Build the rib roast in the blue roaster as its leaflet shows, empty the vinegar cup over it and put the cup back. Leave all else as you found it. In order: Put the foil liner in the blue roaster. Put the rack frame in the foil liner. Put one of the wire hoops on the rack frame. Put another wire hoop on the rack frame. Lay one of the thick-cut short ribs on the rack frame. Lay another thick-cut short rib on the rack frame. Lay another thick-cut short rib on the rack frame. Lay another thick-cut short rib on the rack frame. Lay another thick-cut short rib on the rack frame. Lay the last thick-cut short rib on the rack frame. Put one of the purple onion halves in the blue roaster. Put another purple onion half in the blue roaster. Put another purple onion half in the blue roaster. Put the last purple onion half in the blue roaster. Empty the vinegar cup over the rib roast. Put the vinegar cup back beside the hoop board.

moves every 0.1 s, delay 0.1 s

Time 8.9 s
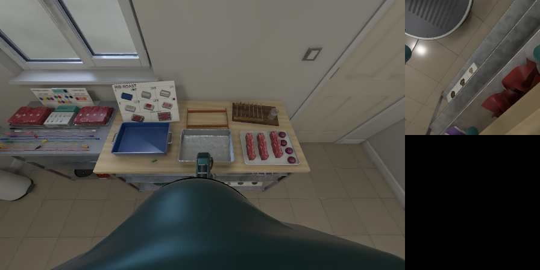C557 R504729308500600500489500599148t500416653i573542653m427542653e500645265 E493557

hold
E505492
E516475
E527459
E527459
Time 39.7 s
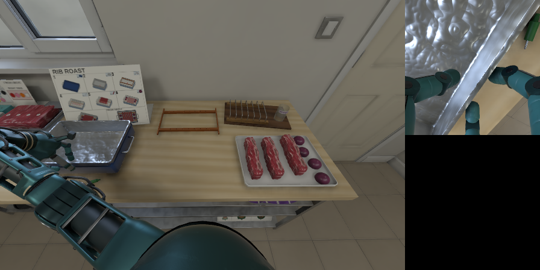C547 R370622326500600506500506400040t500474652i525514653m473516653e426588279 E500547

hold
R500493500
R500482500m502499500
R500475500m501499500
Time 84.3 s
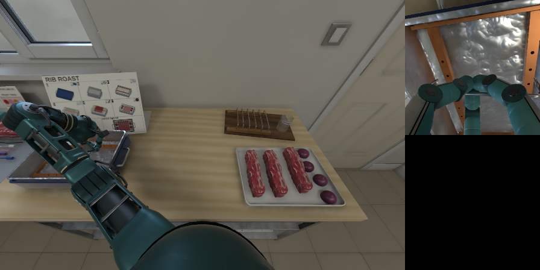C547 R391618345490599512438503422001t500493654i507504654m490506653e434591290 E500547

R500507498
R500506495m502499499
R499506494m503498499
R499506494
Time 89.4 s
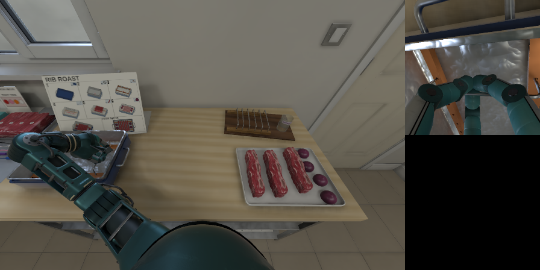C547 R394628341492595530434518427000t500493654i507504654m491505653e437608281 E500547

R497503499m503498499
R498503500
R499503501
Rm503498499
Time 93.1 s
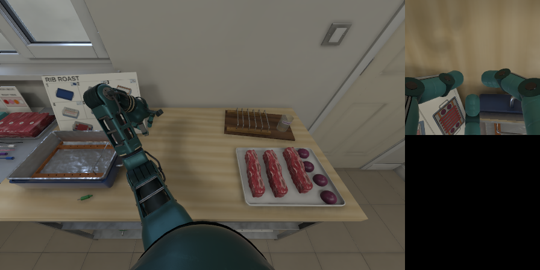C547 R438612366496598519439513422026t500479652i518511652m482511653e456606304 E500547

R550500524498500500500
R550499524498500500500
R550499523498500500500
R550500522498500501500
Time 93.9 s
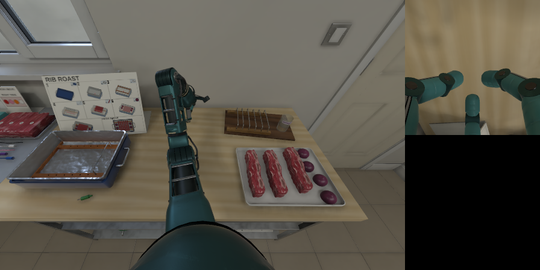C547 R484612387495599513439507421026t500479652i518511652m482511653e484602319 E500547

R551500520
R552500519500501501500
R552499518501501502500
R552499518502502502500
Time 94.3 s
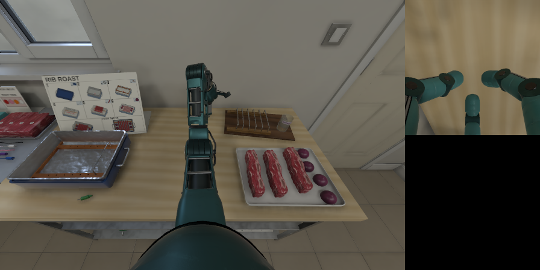C547 R503612394493599512439505421026t500479652i518511652m482511653e498598323 E500547

R552499517
R552500516502502501500
R552501516502502502500
R551503516503502502500
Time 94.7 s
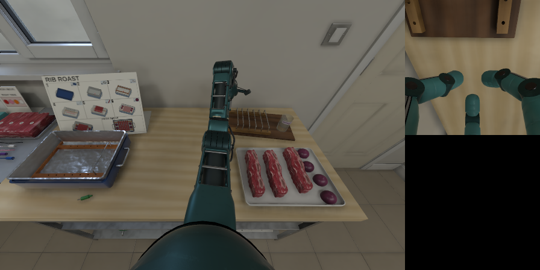C547 R528612403490599514436505423026t500479652i518511652m482511653e512591325 E500547

R547506514503502501500
R533515510
R517521505
R505516502
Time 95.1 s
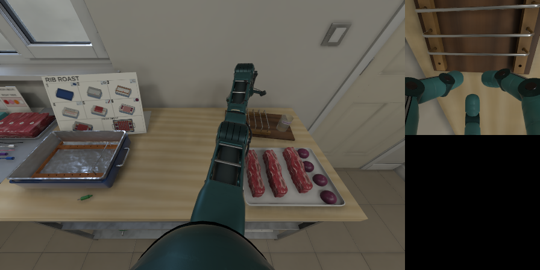C547 R545617408488598516435505424026t500479652i518511652m482511653e523581325 E500547

R501507501
R499501500501500500500
R499500500
hold
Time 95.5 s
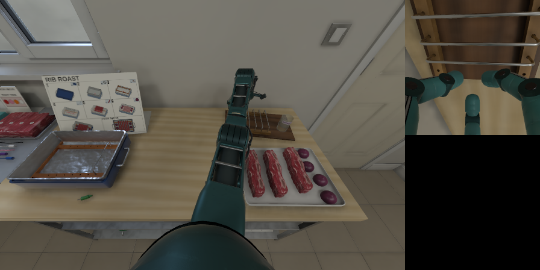C547 R546619408489598517435506424026t500479652i518511652m482511653e524584324 E500547

R501501500
R508506498
R514512497
R512516497
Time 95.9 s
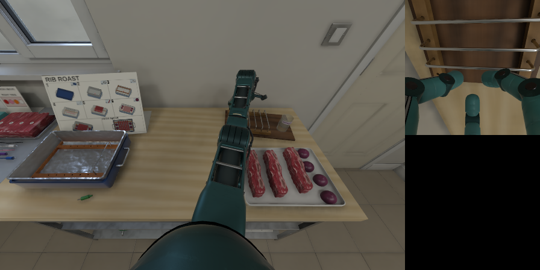C547 R548621407489598517435506424026t500479652i518511652m482511653e524584324 E500547

R505517499500501500500
R500515500500504500500
R498511500499506501500
R497508500499507501500
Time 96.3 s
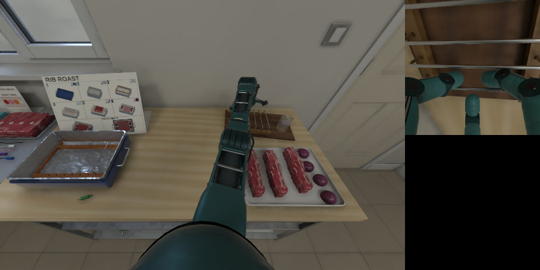C547 R550627407489598517433506426026t500479652i518511652m482511653e525587323 E500547

R498505500500507501500
R498503500500505501500
hold
hold
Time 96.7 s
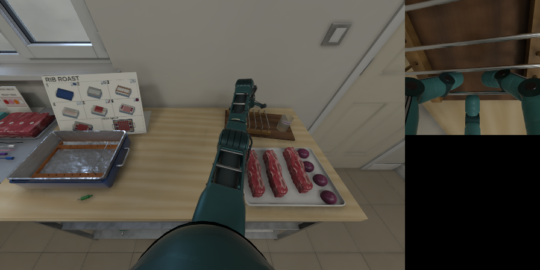C547 R549630407489598518426504433026t500479652i518511652m482511653e524587323 E500547

R500500500
Rt500503500i498499500m503498500
Rt500505500i496498500m505497500
Rt500505500
Rt500505500i496498500m505497500
Rt500505500i496498500m505497500
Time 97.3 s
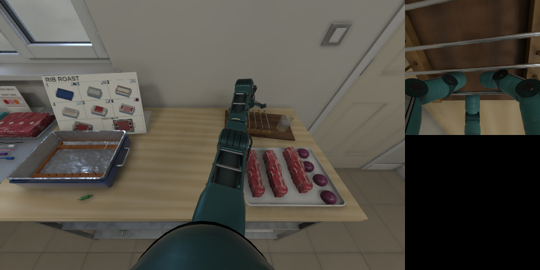C547 R549630407489598518426504433018t500483652i516509652m485509653e524587323 E500547

Rt500505500i496498500m505497500
Rt500505500i496498500m505497499
Rt500505500i496497500m505497499
Rt500505500i496497500m505497500
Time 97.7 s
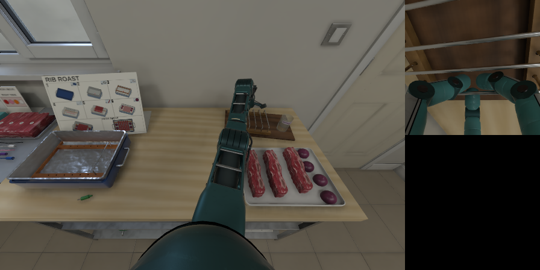C547 R549630407489598518426504433007t500489652i512507652m491505653e524587323 E500547

Rt500505500i495497500
Ri495497500
R499497500t500503499i498499499m503498498
R498494500t500507497i493496496m509495495
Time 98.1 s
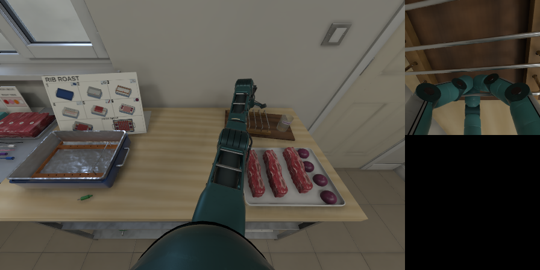C547 R549630407489598518426504433000t500492654i508505654m493504654e524587323 E500547

R496493501t500509496i491495495m511494494
R494494501i491495495
R494494501
R496491500t500505497i494496496m507496496
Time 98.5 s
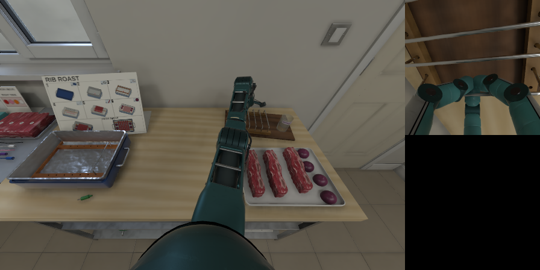C547 R548627407489598518426504433000t500494653i507504653m494503653e523586323 E500547

R498478500i494497497
R498464500
R492455498
R483455495499499500500
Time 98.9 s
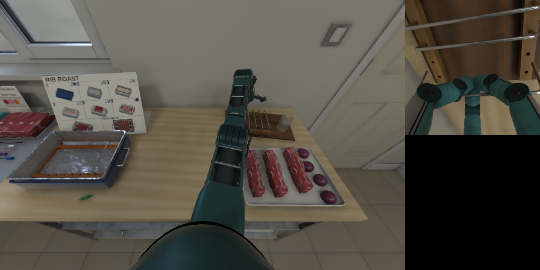C547 R546618408489598518426504433000t500493653i508504653m494503653e523582324 E500547

R468468491498498500500
R454485488498497500500
R447497486498497501500
R446500485498497501500t500506497i493496496m508495496
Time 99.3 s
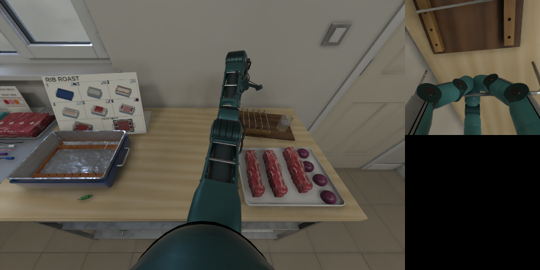C547 R534605404489598516428503431000t500493653i508504653m494503653e516581326 E500547

R446501484498497500500t500507497i492496496m509495495
R446501484498497500500
R446501484498497501500i491495495m510494494
R447501483498498501500t500507496
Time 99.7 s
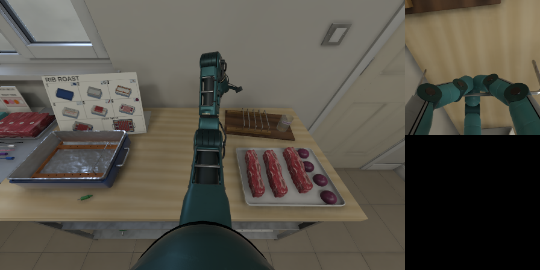C547 R510605397488598514431502428000t500493653i507504653m494503654e504590325 E500547

R447501482498498500500
R447500482499498500500t500506497i494496496m507496496
R447501482499498500500t500505498i494497497
R448501481499498501500
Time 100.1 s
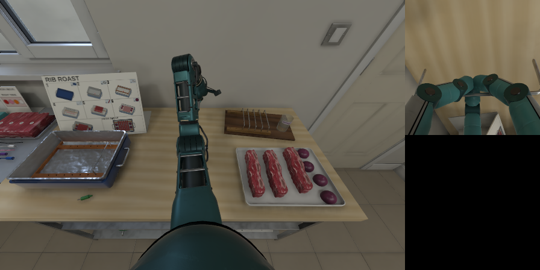C547 R488605390487598512433501426000t500493653i507504653m494503654e490595323 E500547

R449500480500498501500
R449500480501498500500
R448500479502497500500
R448500478502497500500
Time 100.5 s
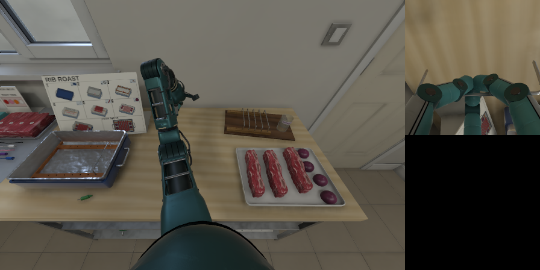C547 R465605381486598513435501424000t500493653i508504653m494503654e476597319 E500547

R449500478503497500500
R450500478504497501500
R450500477504497501500
R450500476503498501500
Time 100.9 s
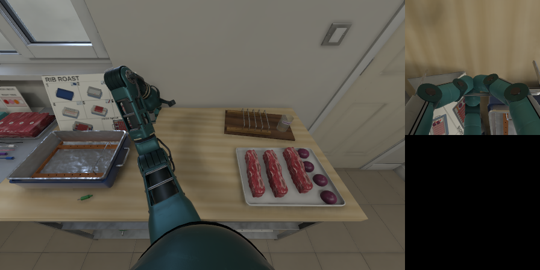C547 R446605373486598516438504421000t500493653i508504653m494503654e462600311 E500547

R450500476502498501500
R450500476501498502500
R450500475
R451500475
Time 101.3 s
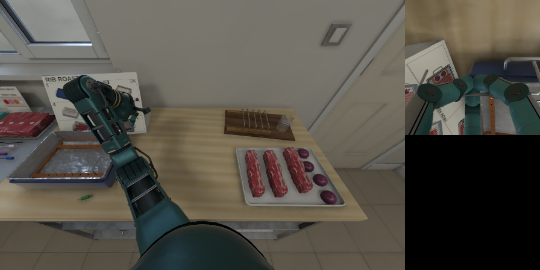C547 R421605362483597520441506420000t500493653i508504653m494503654e450600303 E500547

R452500474499500501500
R451501474498500502500
R452502474497501502500
R455507475497502501500
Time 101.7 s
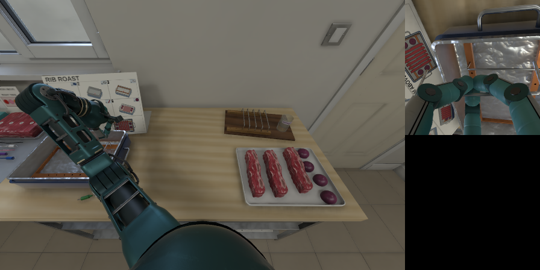C547 R400605351482597519441504419000t500493653i508504653m494503654e439594295 E500547

R466523481496502500500
R478538488496502500500
R490540496497502500500t500506497i493496496m508495496
R498533499498502500500t500507497i492496496m509495495
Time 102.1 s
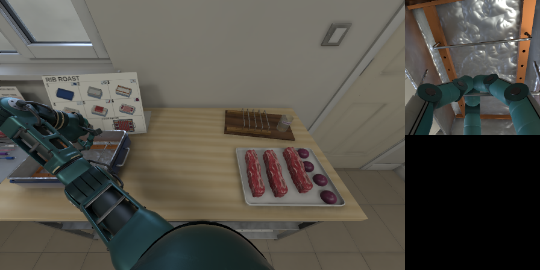C547 R385615342482597514438500421000t500493653i508504653m494503654e433590289 E500547

R501518500
R501506500t500507496
Rt500505497i494497497m507496496
hold
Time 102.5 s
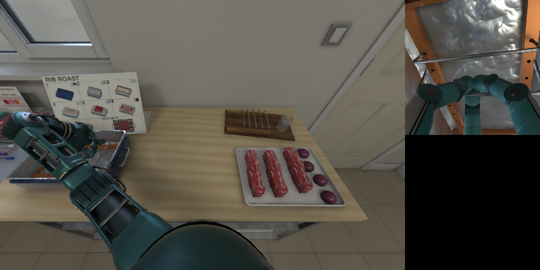C547 R385624342483598513437499422000t500494653i507504653m494503654e434594288 E500547

hold
hold
R495503498503501500500
R491505497505502500500
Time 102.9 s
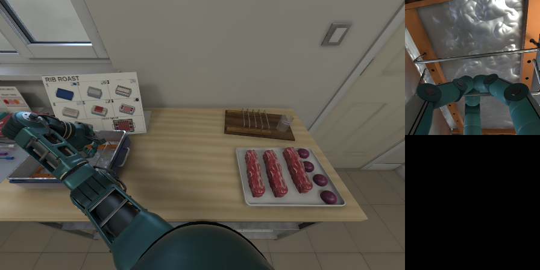C547 R385624342483598513437499422000t500493653i508504653m494503654e434594288 E500547

R493504497
hold
R500499500501500500500
hold
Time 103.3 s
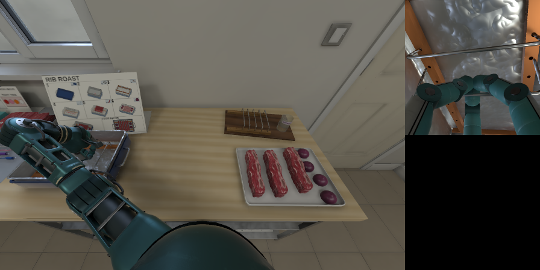C547 R382625341483597517436502423000t500493653i508504653m494503654e433595286 E500547

R500500500500500500500
hold
hold
R501502500
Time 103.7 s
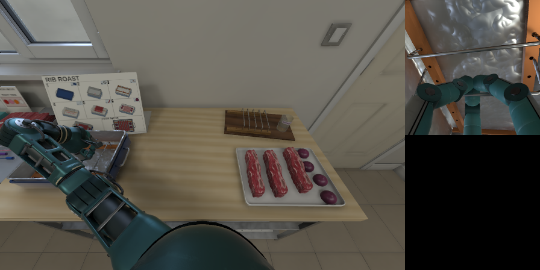C547 R382625341483597518436503423000t500493653i508504653m494503654e432595286 E500547

R500504500500501500500
R499504500
R498503500
R498503500
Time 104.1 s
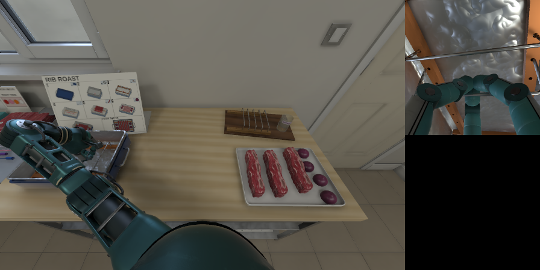C547 R382626341483597518435503424000t500493653i508504653m494503654e432595285 E500547

R498503500
R499503500
R499503500
R502503500
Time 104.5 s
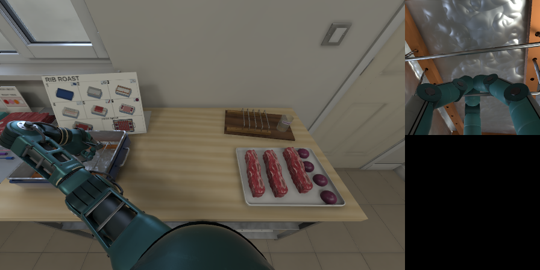C547 R381628341483597518435503424000t500493653i508504653m494503654e432595285 E500547

R505502500
R507503500
R506503500
R505503500
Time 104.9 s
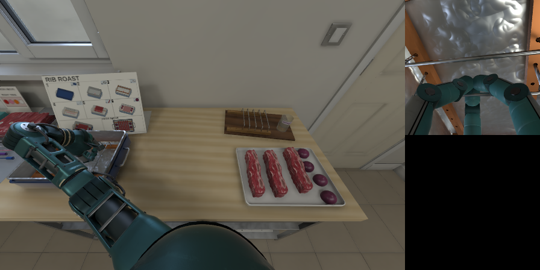C547 R383629341483597518435503424000t500493653i508504653m494503654e433597285 E500547

R503503500
hold
hold
hold
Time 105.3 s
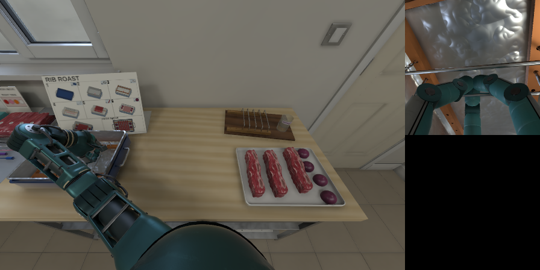C547 R384630341483597518435503424000t500493653i508504653m494503654e434599285 E500547

Rt500504498i495497497m505497497
Rt500496499i502501498m498501498
Rt500489499i508505499m490506498
Rt500487500i511506500m488507499
Rt500489500
Rt500495500
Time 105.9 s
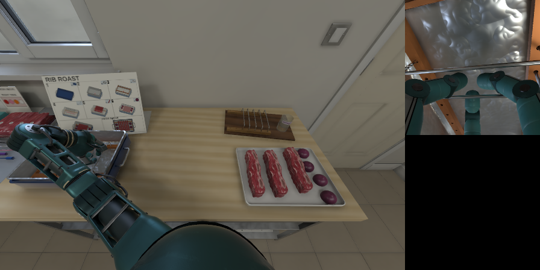C547 R384630341483597518435503424018t500482653i515509652m485508652e434599285 E500547

Ri502501500
hold
R501499500
hold
R501498500
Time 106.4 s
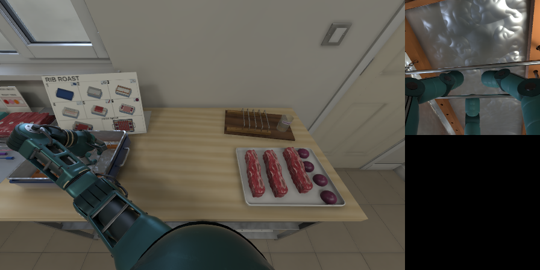C547 R384630341483597518435503424025t500479652i518511653m482511653e434599285 E500547

R501497500
R501496500
R502496500
R503494500
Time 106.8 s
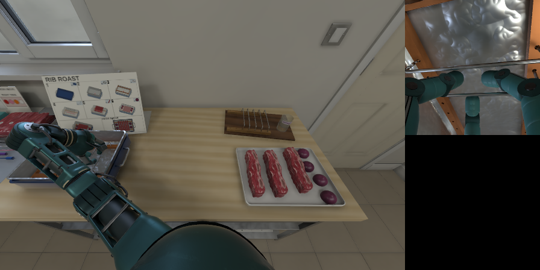C547 R384629341483597518435503424026t500479652i518511653m482511653e434599285 E500547

R504491500
R504482500
R503471501
R511467506
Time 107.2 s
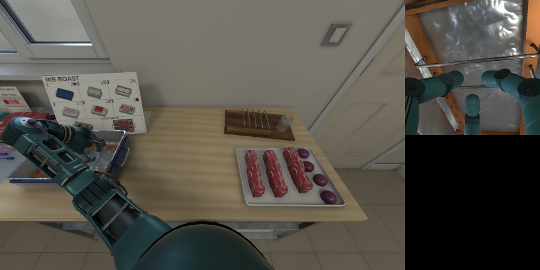C547 R386623341483597518435503424026t500479652i518511653m482511653e434598286 E500547

R525470514500498499500
R537480520501497499500
R544491524501497499500
R547499525500497499500
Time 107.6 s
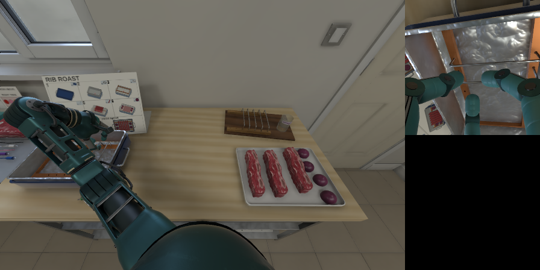C547 R397612348483597518437504422026t500479652i518511653m482511653e436596291 E500547

R547501525500498499500
R547501524499499498500
R547500524498499498500
R548499524498499499500
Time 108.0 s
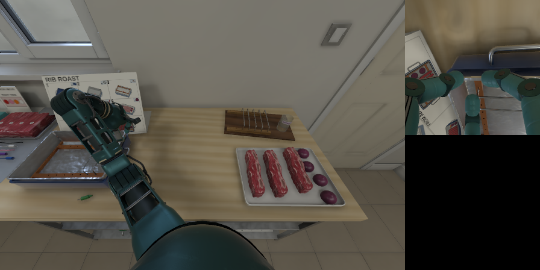C547 R415612357484597517439505421026t500479652i518511653m482511653e447602299 E500547

R548500523497500499500
R548500522497500499500
R548499522497500499500
R548500522498500499500
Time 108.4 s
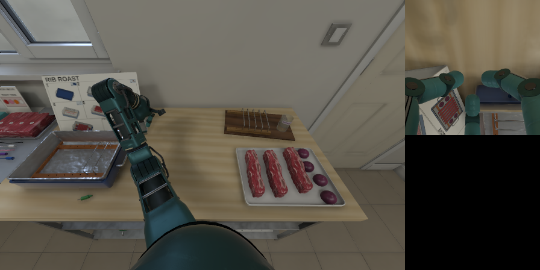C547 R438612368486598513440502420026t500479652i518511653m482511653e459604307 E500547

R548500522498501499500
R549500521498501500500
R549499520498500500500
R549499519498500500500
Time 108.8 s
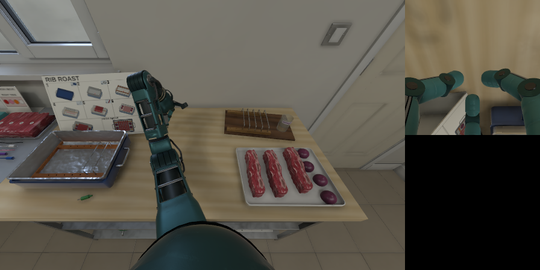C547 R459612377486599509440499420026t500479652i518511653m482511653e471603314 E500547

R549500519
R549500519
R550500518
R550499518501501500500
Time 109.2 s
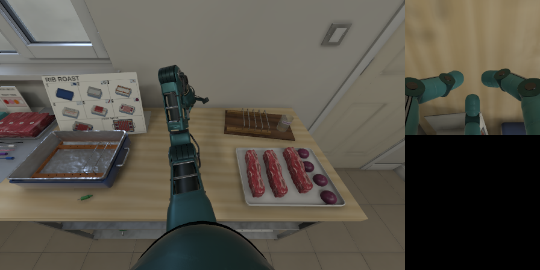C547 R481612385486599508440498420026t500479652i518511653m482511653e485601320 E500547

R550499517
R550499517
R550500516502501500500
R550500516
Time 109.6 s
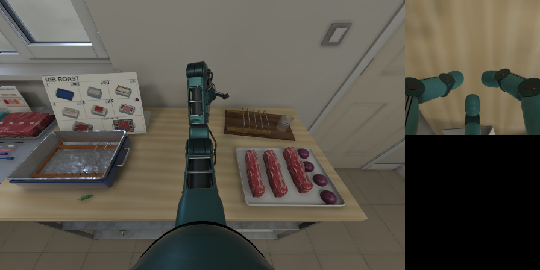C547 R502612393486599508439498421026t500479652i518511653m482511653e498597323 E500547

R550500515502501499500
R551499515503501499500
R551499514503502499500
R551499513503502499500
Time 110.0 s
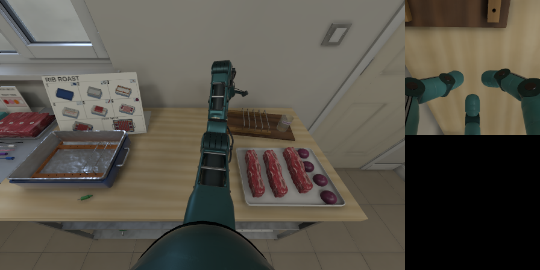C547 R524612400487598511438501422026t500479652i518511653m482511653e511592324 E500547

R551500513503502499500
R550502513503502499500
R548505512503502499500
R538511509503502499500
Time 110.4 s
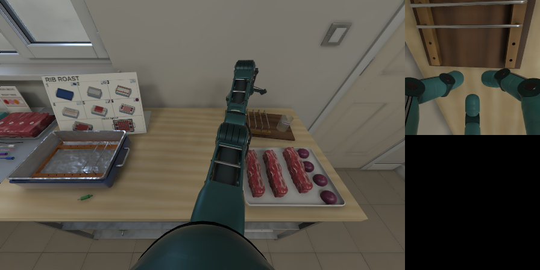C547 R546612405488598515436504423026t500479652i518511653m482511653e523583324 E500547

R523519506
R509519503
R502511501
hold
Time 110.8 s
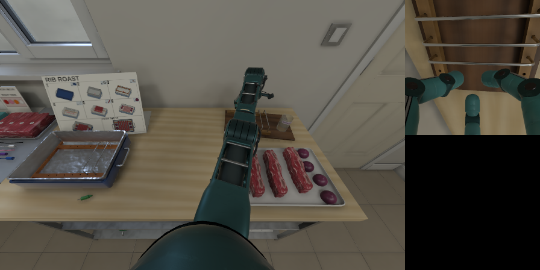C547 R554619407489598517435505424026t500479652i518511653m482511653e528579324 E500547

hold
hold
R506507498
R512514496501499500500
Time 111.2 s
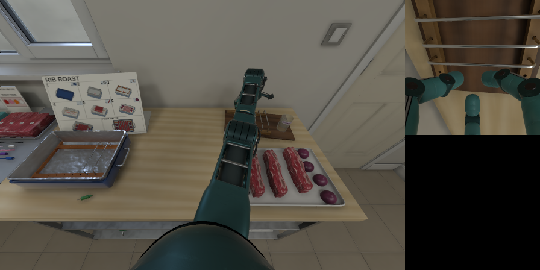C547 R555619407489598517435506425026t500479652i518511653m482511653e528579323 E500547

R510518496
R504517498500501501500
R500514500500504501500
R498510500500506501500
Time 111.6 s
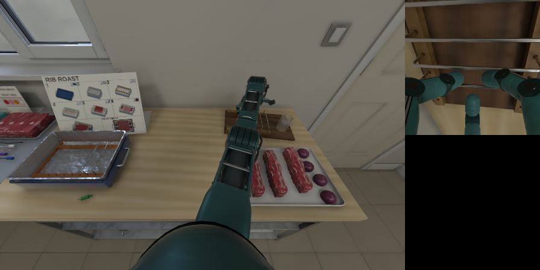C547 R558626406488598518435506424026t500479652i518511653m482511653e530584322 E500547

R497508500499507501500
R497505500499507501500
R498503500
hold
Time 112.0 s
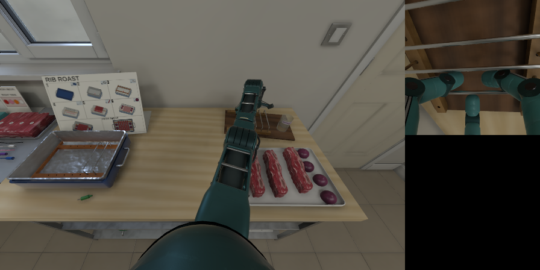C547 R557630406489598518427504432026t500479652i518511653m482511653e529584322 E500547

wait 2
Rt500505500i496497500m505497500
hold
Rt500505500i495497500
Rt500505500i495497500m505497500
